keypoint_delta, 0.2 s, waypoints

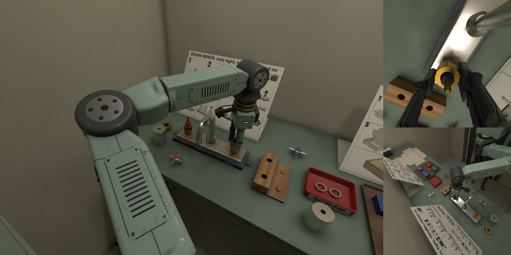R 157 442 455, 0 100 0, 3 0 100, 39. Base. Head 31 40. Camera 523, 0 64 77, 100 0 0

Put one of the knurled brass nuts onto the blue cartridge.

R500502500483500518517500482 B500500500
